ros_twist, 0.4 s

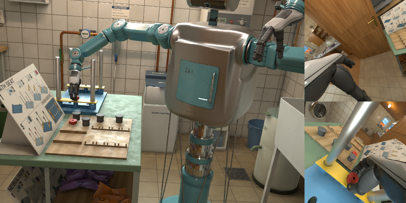R 328 -601 84, -1 1 -100, 78 62 0, 30, tips 14 24 124, 21 69 126, 4 68 125. L 355 360 474, 1 0 -100, -97 26 -1, 96, tips 15 12 123, 21 -106 124, 4 -106 125. Base. Camera 1266 641 610, -75 -58 -33, -63 77 8

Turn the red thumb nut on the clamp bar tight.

right_twist: {linear: {x: 0.001, y: -0.001, z: 0.001}, angular: {x: 0.32, y: 0.13, z: -1.03}}
right_gripper: {position: 0.015}
right_thumb: {thumb_x: 0.000, thumb_y: 0.000, thumb_z: 0.000}
right_index: {index_x: 0.000, index_y: 0.000, index_z: 0.000}
right_middle: {middle_x: 0.000, middle_y: 0.000, middle_z: 0.000}
left_twist: {linear: {x: 0.000, y: 0.000, z: 0.000}, angular: {x: 0.00, y: 0.00, z: 0.00}}
left_gripper: {position: 0.096}
left_thumb: {thumb_x: 0.000, thumb_y: 0.000, thumb_z: 0.000}
left_index: {index_x: 0.000, index_y: 0.000, index_z: 0.000}
left_middle: {middle_x: 0.000, middle_y: 0.000, middle_z: 0.000}
cmd_vel: {linear: {x: 0.000, y: 0.000}, angular: {z: 0.000}}
